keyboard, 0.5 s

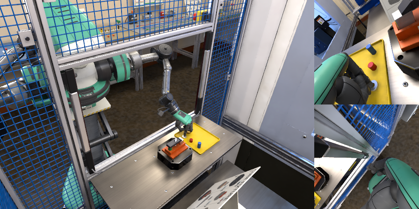R -346 443 758, 76 58 30, -29 72 -63, 96, tips 15 -12 123, 21 106 124, 4 106 125, -13 107 122, -28 104 102. L 168 800 894, 15 99 -9, -85 17 50, 0, tips 21 -44 80, 18 -45 124, 6 -44 75, -10 -40 67, -23 -39 60. Base. Camera 821, 1 56 83, 100 -2 0

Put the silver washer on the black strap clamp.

L> d12 s2 index 0 -1 1
